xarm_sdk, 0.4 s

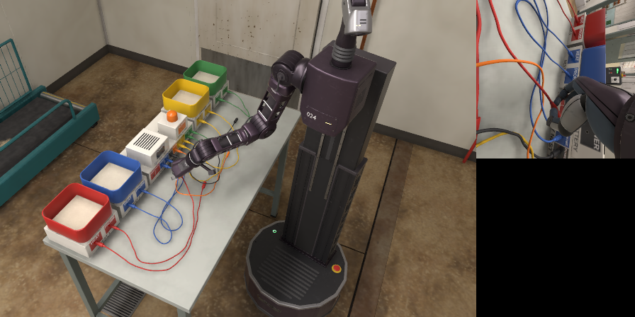R 346 -434 64, -31 -44 -85, 91 -39 -13, 1, tips 15 30 91, 16 48 92, 5 38 52, -8 36 47, -18 35 42. Base. Camera 1134 376 1262, -59 -40 -70, -59 80 4
arm.set_servo_cartesian([345.9, -434.4, 64.1, -171.2, 31.2, 71.7])
arm.set_gripper_position(9)
arm.move_thumb(14.5, 29.6, 90.5)
arm.move_index(15.5, 47.9, 92.1)
arm.move_middle(5.4, 38.2, 52.3)
arm.move_ring(-8.1, 35.8, 47.0)
arm.move_little(-18.3, 34.9, 42.4)
base.move(0.0, 0.0, 0.0)

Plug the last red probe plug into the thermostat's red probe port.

arm.set_servo_cartesian([349.6, -463.9, 54.0, -165.9, 29.5, 99.4])
arm.set_gripper_position(0)
arm.move_thumb(17.5, 49.6, 77.5)
arm.move_index(19.7, 28.9, 78.0)
arm.move_middle(5.5, 37.4, 53.1)
arm.move_ring(-8.2, 35.9, 46.8)
arm.move_little(-18.0, 34.9, 42.3)
